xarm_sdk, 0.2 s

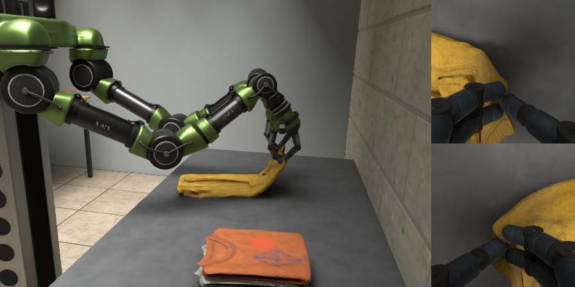R 762 -54 931, 2 5 -100, -99 16 -1, 0, tips 0 -6 142, 12 8 145, -12 8 145. L 770 85 936, 5 -5 -100, 99 15 4, 0, tips 0 6 143, 12 -7 145, -12 -6 145. Base. Camera 566 -1142 1268, -1 97 -26, 100 2 1
right.set_servo_cartesian([762.3, -53.7, 931.5, -179.5, 2.9, -99.5])
right.set_gripper_position(0)
right.move_thumb(0.0, -6.2, 142.3)
right.move_index(11.5, 7.7, 145.0)
right.move_middle(-11.5, 7.6, 145.0)
left.set_servo_cartesian([769.8, 84.9, 936.0, 177.6, 3.0, 98.6])
left.set_gripper_position(0)
left.move_thumb(0.0, 6.3, 142.7)
left.move_index(11.5, -6.5, 144.8)
left.move_middle(-11.5, -6.2, 144.5)
base.move(0.0, 0.0, 0.0)

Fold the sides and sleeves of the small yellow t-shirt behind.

right.set_servo_cartesian([742.1, -53.9, 950.5, -178.6, 3.1, -99.4])
right.move_thumb(0.0, 0.9, 139.1)
right.move_index(11.5, 1.4, 142.6)
right.move_middle(-11.5, 1.1, 142.2)
left.set_servo_cartesian([749.1, 84.6, 955.1, 176.8, 3.0, 98.6])
left.set_gripper_position(1)
left.move_thumb(0.0, 4.1, 141.7)
left.move_index(11.5, -4.8, 143.9)
left.move_middle(-11.5, -4.8, 143.9)
base.move(0.0, -0.1, 0.0)
